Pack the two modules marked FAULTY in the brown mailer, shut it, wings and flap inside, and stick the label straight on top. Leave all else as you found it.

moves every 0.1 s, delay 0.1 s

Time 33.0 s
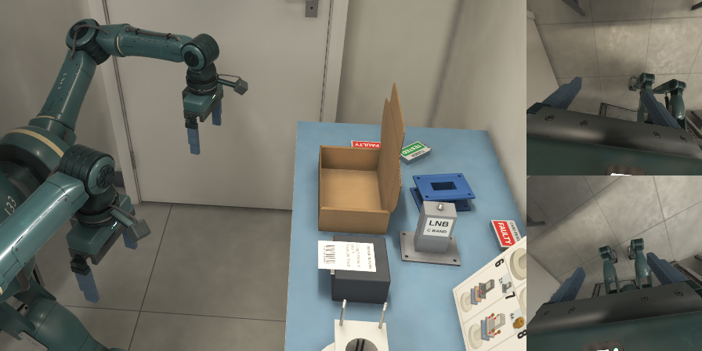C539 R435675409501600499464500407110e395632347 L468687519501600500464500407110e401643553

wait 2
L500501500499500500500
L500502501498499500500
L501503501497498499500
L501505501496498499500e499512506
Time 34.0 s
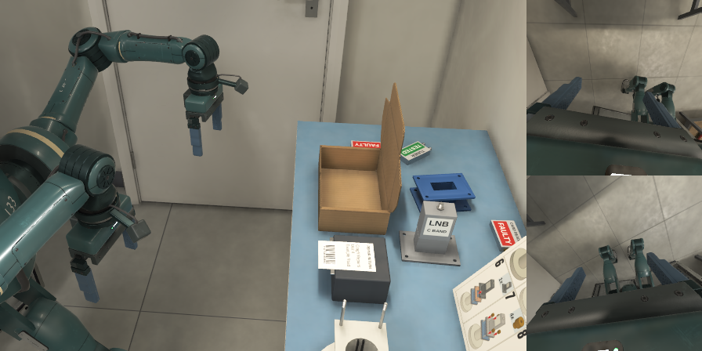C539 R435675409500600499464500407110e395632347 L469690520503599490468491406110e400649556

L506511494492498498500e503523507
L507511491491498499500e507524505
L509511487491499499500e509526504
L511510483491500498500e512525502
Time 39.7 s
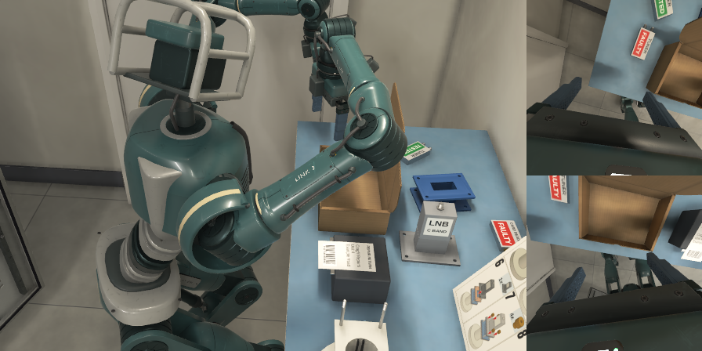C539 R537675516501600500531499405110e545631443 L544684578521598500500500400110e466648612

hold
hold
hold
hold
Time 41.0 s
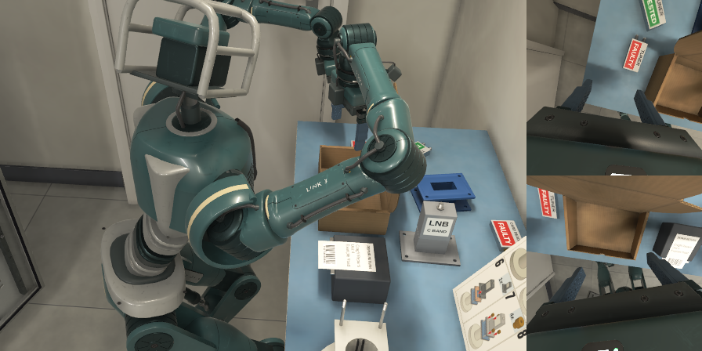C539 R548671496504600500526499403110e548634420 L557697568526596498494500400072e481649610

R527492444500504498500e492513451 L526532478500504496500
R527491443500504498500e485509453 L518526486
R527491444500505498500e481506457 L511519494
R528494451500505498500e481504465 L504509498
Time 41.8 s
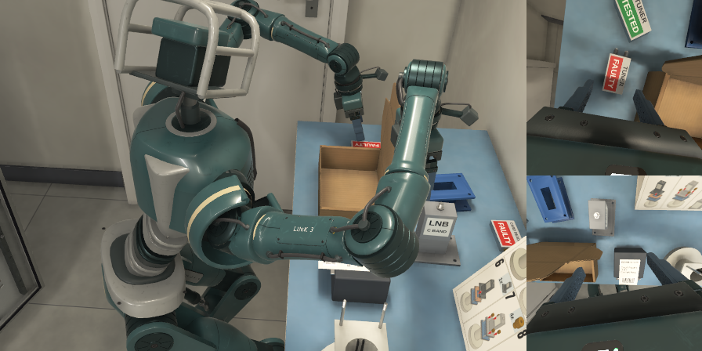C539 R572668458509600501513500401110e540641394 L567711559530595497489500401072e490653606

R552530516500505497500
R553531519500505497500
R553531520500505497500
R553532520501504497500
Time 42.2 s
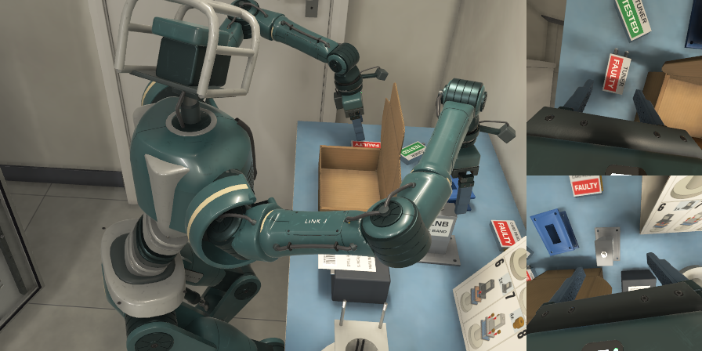C539 R594680462511599500506499400110e548644402 L567711559530595497490500401072e490653606

R553532520501504497500
R553532520501505497500
R552532520500505497500
R547534518500504497500
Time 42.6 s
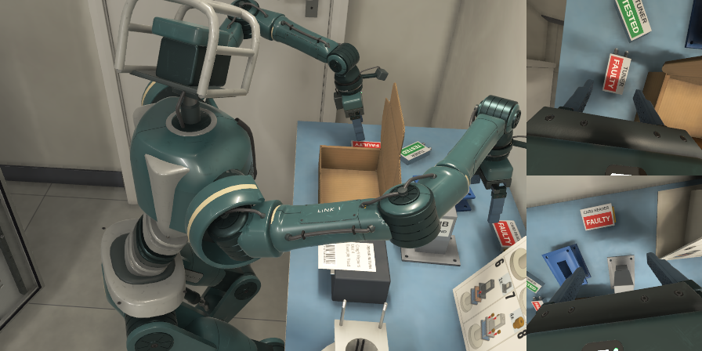C539 R617694469514599499499499400110e557650418 L567711559530595497490500401072e490653606

R539534516501503497500
R526528511501502498500
R514521507
R506511504
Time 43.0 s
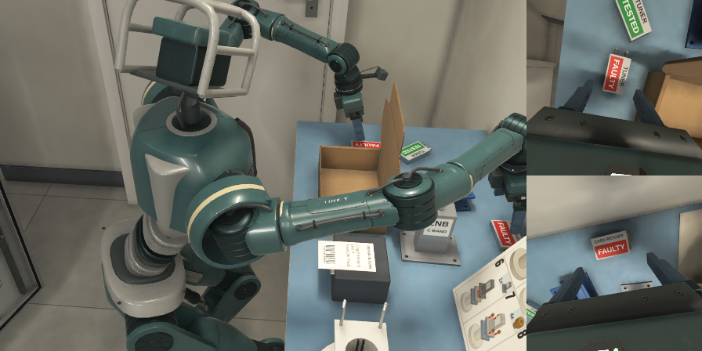C539 R634707474516599499494500400110e562659435 L567711559530595497490500401072e490653606

hold
hold
hold
R502506500 L502506499
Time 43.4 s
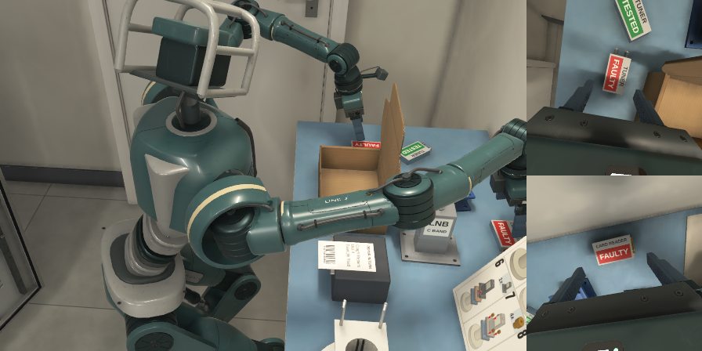C539 R635710475517599499494500400110e562661437 L567711559530595497490500401072e490653606

R504513500 L503513498
R505520500 L505520498500501499500
R505523499500499500500 L506523498e507507498
R505523499 L506522497e509507496
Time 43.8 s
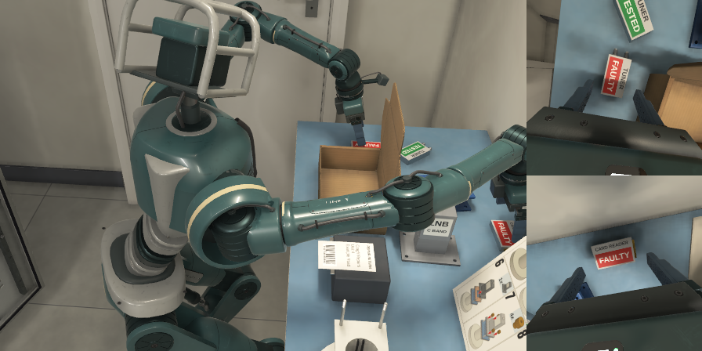C539 R637715475517599499494500400110e563664438 L568716558531595497489500401072e491655606

R504520500 L506519498e507506497
R503514500 L504514500
R501509500 L503508500
L502504500
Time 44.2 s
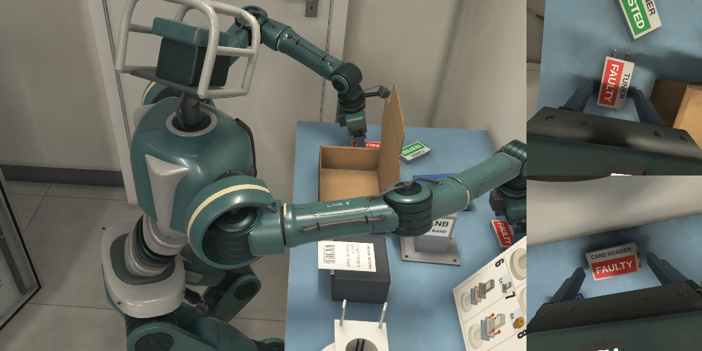C539 R639723475517599499495500400110e564669439 L570725558531595496489500401072e494658605

R500501500
L500500500
hold
R500500500500500500493 L500500500500500500493
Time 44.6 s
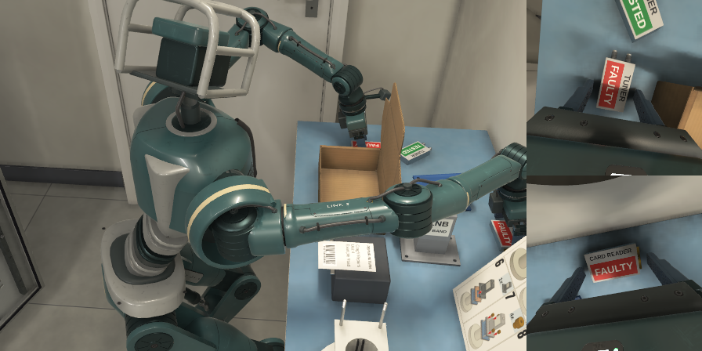C539 R639725475517599499495500400110e564669439 L571726557531595496489500401072e495658605

R500502500
R500503500500500500493 L500500500500500500493
R500503500 L500500500500500500493
R500501500500500500493 L500500500500500500493
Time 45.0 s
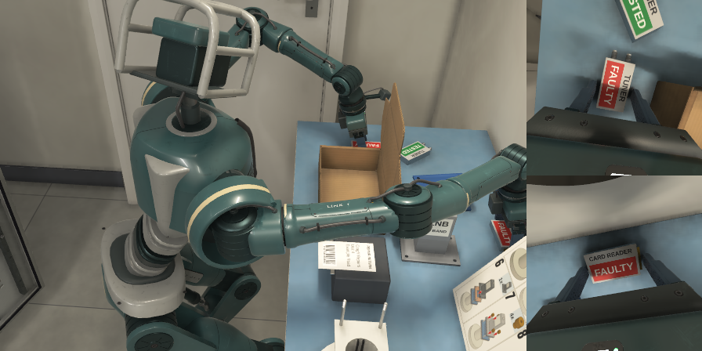C539 R639725475517598499495500400098e564669439 L571726558531595496489500401058e495658605

L500500500500500500493
R500500500500500500493 L500500500500500500493
L500500500500500500493
R500500500500500500493 L500500500500500500493
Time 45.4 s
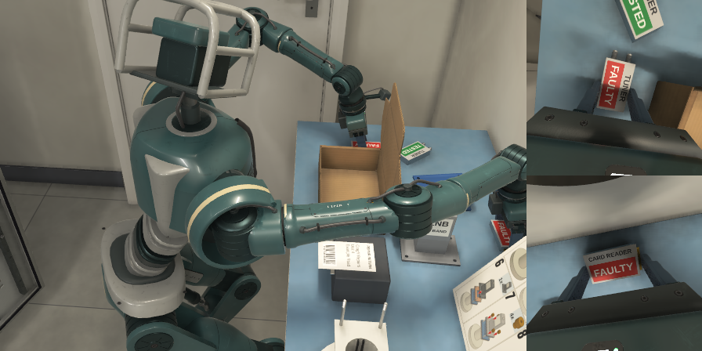C539 R639725475517598499495500400090e564670439 L571726558531595497489500401048e495658605

hold
R500499500 L500500500500500500493
R500495500 L500500500500500500504
R499487500 L500499500
R496472498 L500496500
R492459496 L500490500
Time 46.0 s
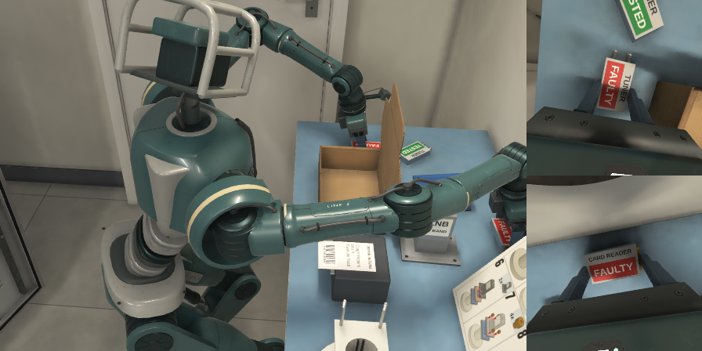C539 R638723475517599499495500400090e564668439 L571726558531595497489500401047e495658605

R484451494500501500500 L499481500
R476448491 L499474500
R467450487 L500469500
R461455485e485471461 L500468502
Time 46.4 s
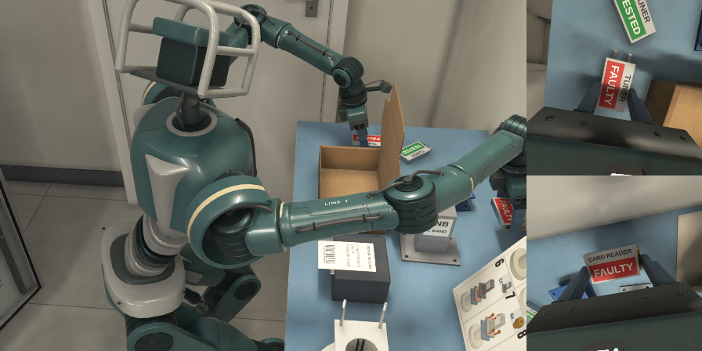C539 R632703472518598499494500400090e561657430 L571718558531595497489500401047e493656605

R457457485500501500500 L498472507
R455457484 L495477514
R455459484 L493482522e484495508
R454461484 L492487527e482497510
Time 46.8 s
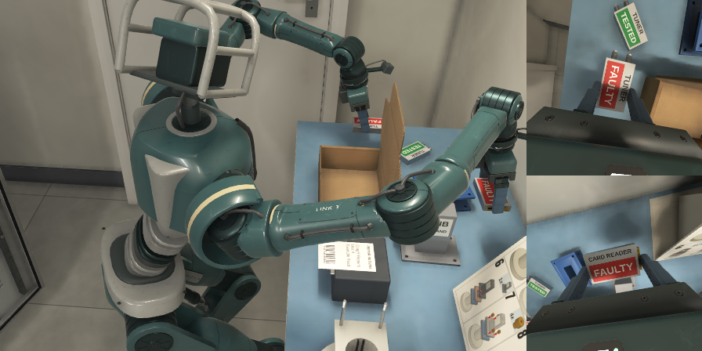C539 R614684466519598499493500400090e554646414 L570706561531595497489500401047e490652605

R451467484500501501500 L488490525500499501500e481499510
R448474483 L485493517
R445483482 L480495504
R442489483e479499469 L475497494
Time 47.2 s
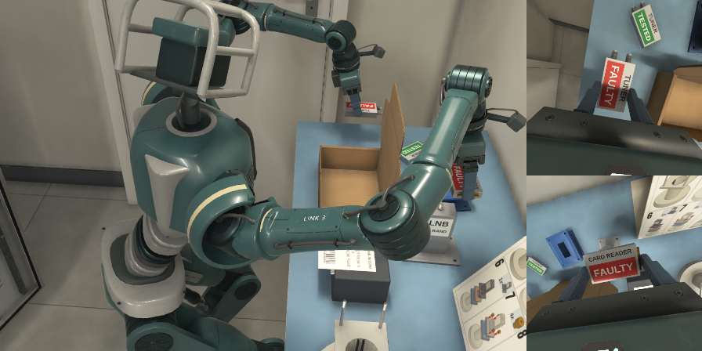C539 R593670459519598499492500400090e545642401 L565702571531595497489500401047e482651610

R441496490e481499475 L473499488
R441502499500501501500e485499483 L474500487
R443509510e491497493 L480501490
R446515520e497493502 L487500493
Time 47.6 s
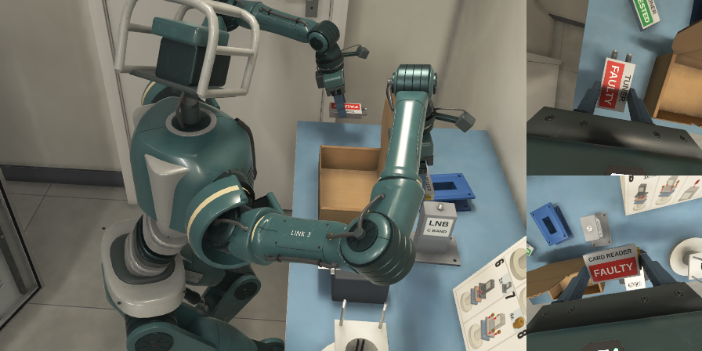C539 R568668456519598499491500400090e537641390 L554701567531595497490501401047e475651613

R457520529e503489513 L494500497
R470525535500501502500e508486523
R486530542
R500534548 L500500500
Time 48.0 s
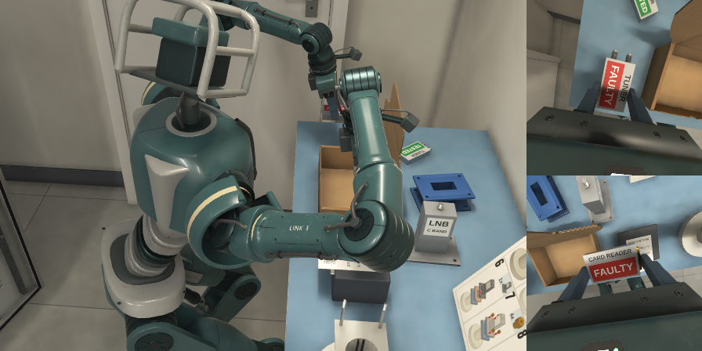C539 R549676467518598498490500400090e537637395 L550701566531595497490500401047e473651613

R509536551
R512536551501500500500e521498549
R515534549e518501548
R517531545501501500500
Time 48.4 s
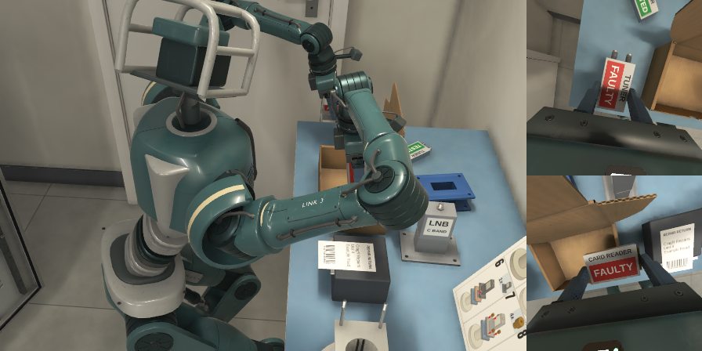C539 R552690487517598498490500401090e547635414 L550701566531595497490500401047e474651613

R515524534
R512516522
R507508511
hold
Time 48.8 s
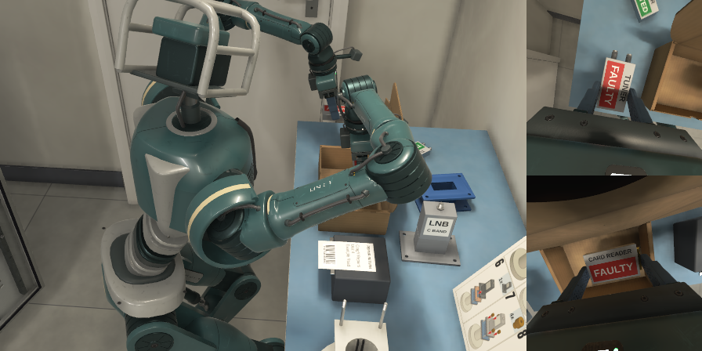C539 R558700502517598498489500401090e552637428 L550701566531595497490500401047e474651613

hold
hold
R500509500
R500520500
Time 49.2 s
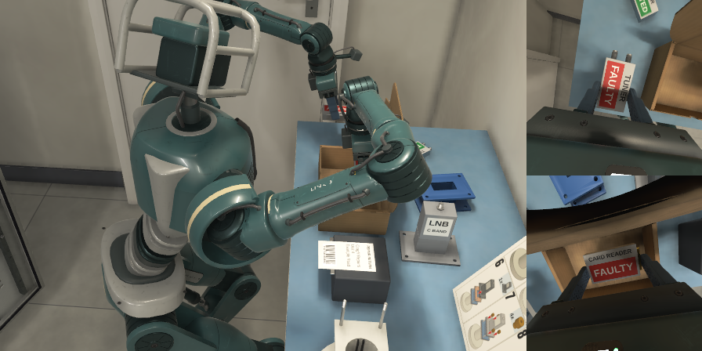C539 R559701503518598499489501401090e553638429 L550701566531595497490500401047e473651613

R499533500500499500500
R499542500e508514506
R499540499500499500500
R500531499
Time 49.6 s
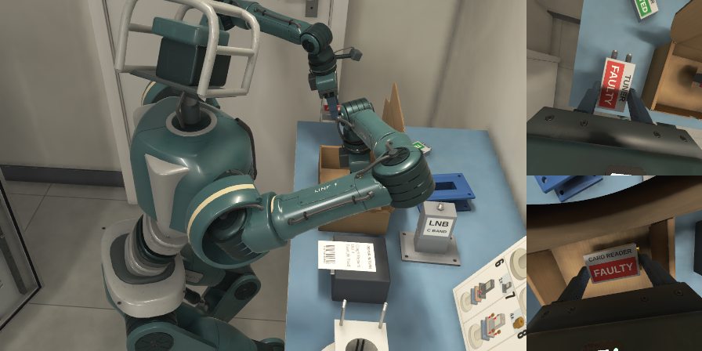C539 R559717503518598498490500400090e555643431 L550701566531595497490500401047e473651613

R500520500
R500512500
R500505500
hold
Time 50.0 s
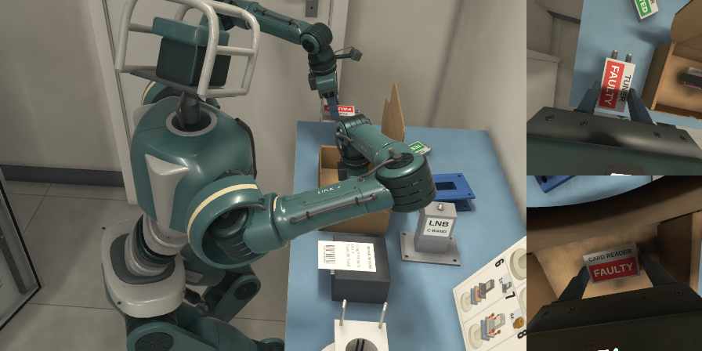C539 R559725502518598499491500400090e558647433 L550701566531595497490500401047e473651613

R499500500
hold
R500500500500500500513
hold
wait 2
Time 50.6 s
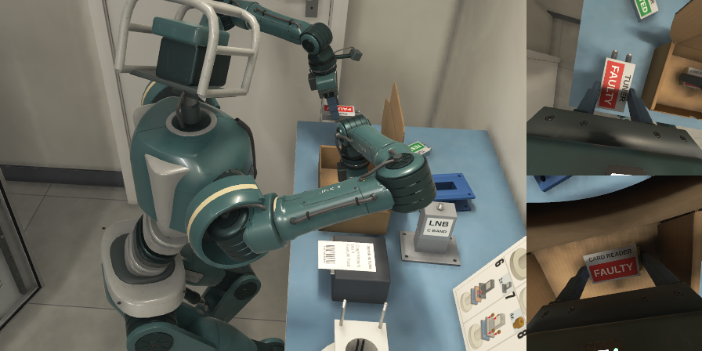C539 R559725502518598499491500400100e558647433 L550701566531595497490500401047e473651613

R500498500
R500490500
R499479500 L500500498
R497464497500503501500 L500500489
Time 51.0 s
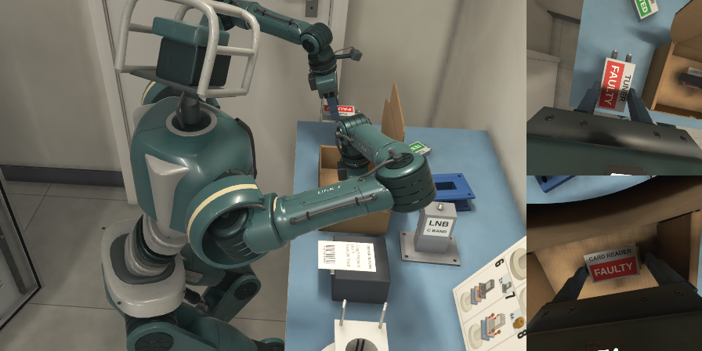C539 R559723502518598499491500400103e557646432 L550701566531595497490500401047e473651613

R494453491501507501500e487478484 L500500478
R486451480503514503500e483476472 L500501461
R477455470505521505500 L500501447
R472460461506528506500 L500502439e536481471
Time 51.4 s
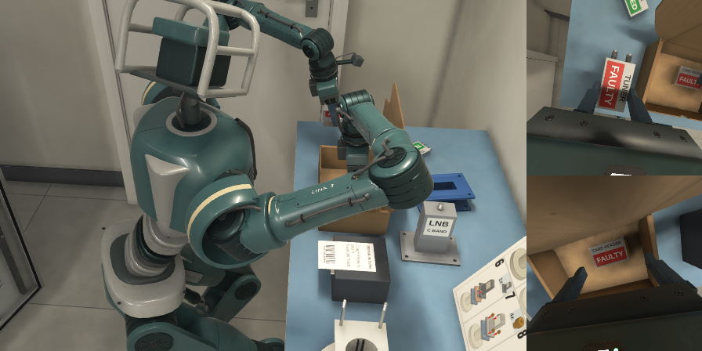C539 R555705498515599499479502402103e552638425 L550701556530595497490500401047e479648610

R471464455507532506500 L500504438e537481466
R478470450507533506500 L500512448
R488476447507533507500 L500522462
R501482445507534508500 L501533479
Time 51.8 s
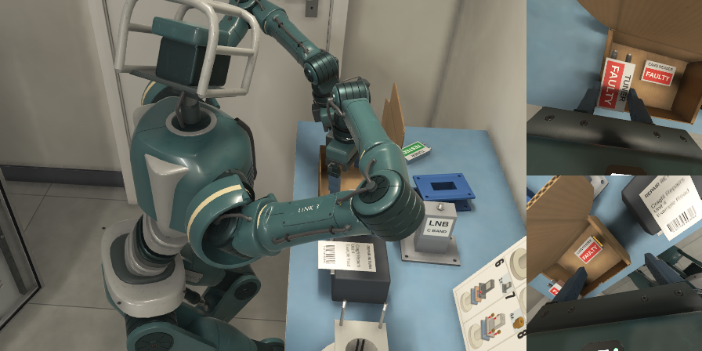C539 R544689480508600505439509422103e542635402 L550704530530595497489500401047e494641596

R512486445507534507500 L500539492
R527489455506533507500e478530462 L500536498500500500500e511512496
R539490471506533507500e488519480 L500528500
R546492493506532507500e501504498 L500518501
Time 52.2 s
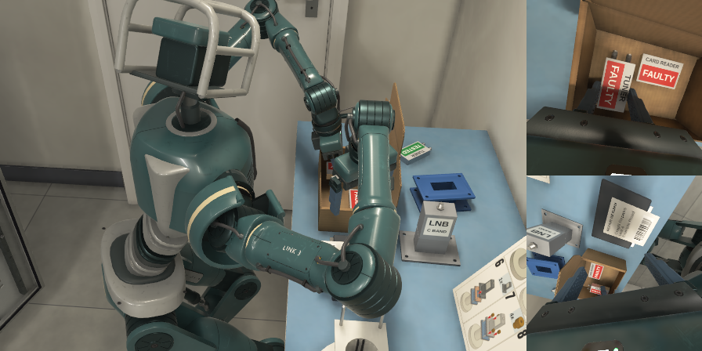C539 R550682456502599516406507467103e529650378 L550721524530595496489500401047e502647592

R547494510506530506500e510492512 L500510501
R537497518504523504500 L500504501
R524499517503515502500 L500501500
R512500511502508501500
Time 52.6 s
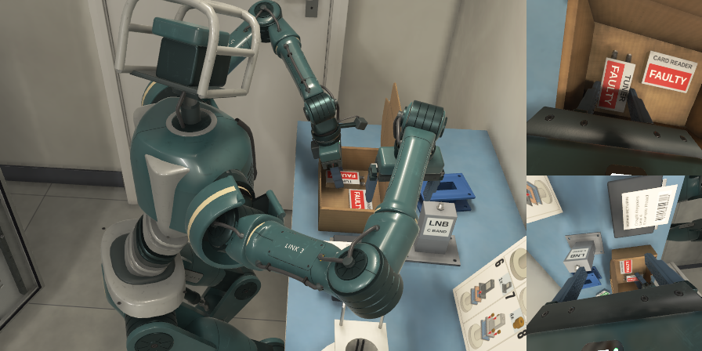C539 R566679459501597522400501503103e533647382 L550725524530595496489499401047e503648592

hold
hold
hold
R500500500500500499460 L500500500500500500516
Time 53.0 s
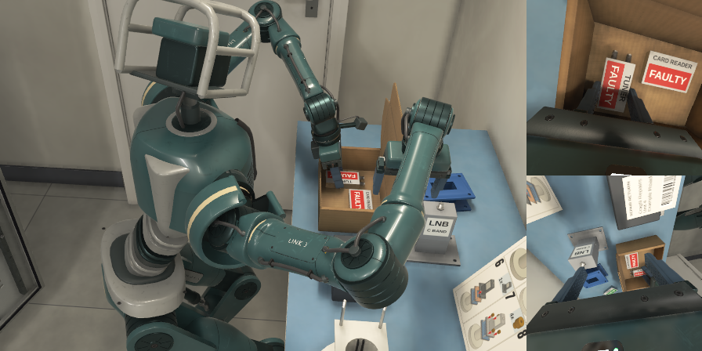C539 R569679461502597524400500510103e534646384 L550725524530595496489499401047e503648592

R500500500500500499460
R500500500500500500460
R500500500500500500460
R500500500500500500460
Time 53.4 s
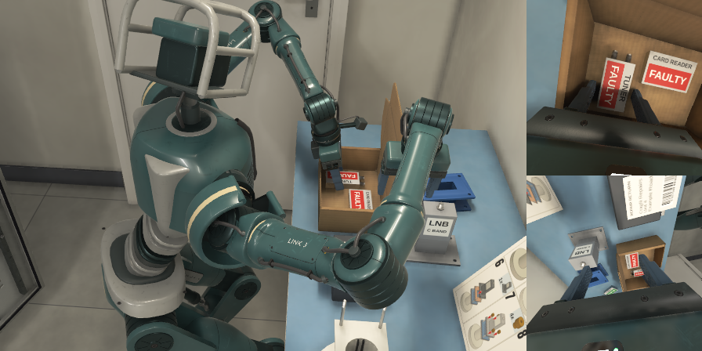C539 R569679461502597524400500510079e534646384 L550725524530595496489499401063e503648592

R500500500500500500460
R500500500500500500464
hold
hold
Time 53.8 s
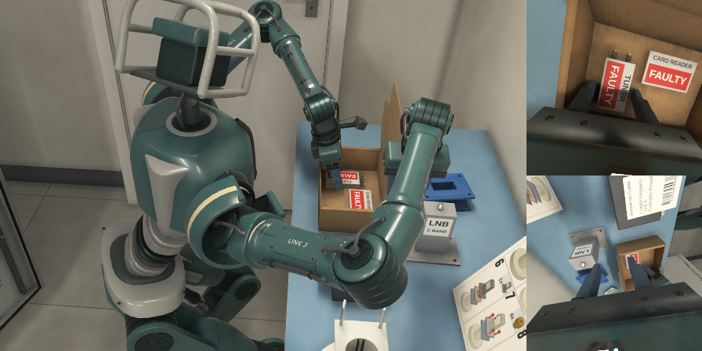C539 R569679461503597524400500510043e534646384 L550725524530595496489499401063e503648592

hold
hold
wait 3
L500495500
L500486500
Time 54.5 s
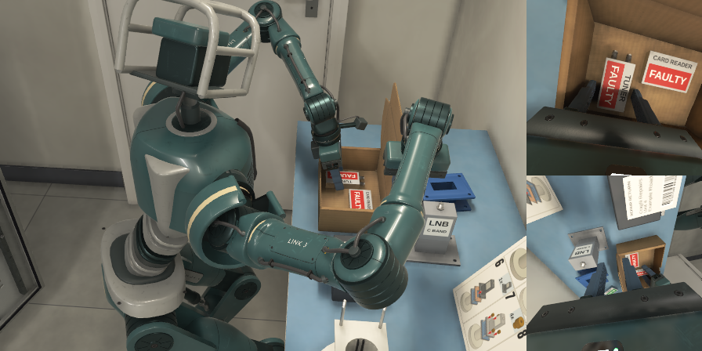C539 R569679461503597524400500510029e534646384 L550725524530595496489499401063e503648592

L500473501500501499500
L501459503499503499500
L502454509498509499500
L505458516496517498500
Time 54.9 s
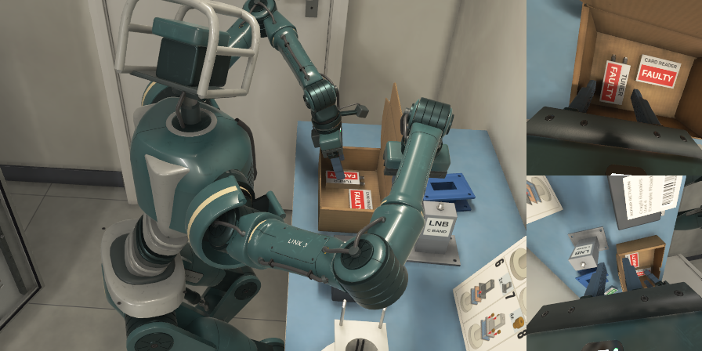C539 R569679461503597524400500510029e534646384 L550713525531595495487499401063e499644594

L508465524495525496500e470510530
L510472529494531495500e470519531
L513478531493533494500e476526527
L518485532492534494500e487528519
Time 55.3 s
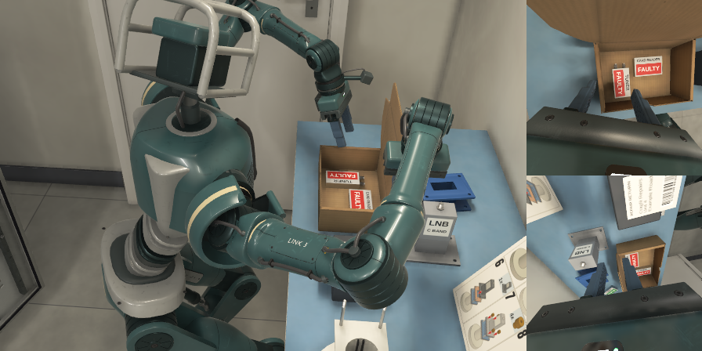C539 R569679461503597524400500510029e534646384 L553697535532592478454494411063e487648605

L522491532493534494500e497526511
L526495532493534493500e508523503
L528493529493534493500
L528488524494534493500
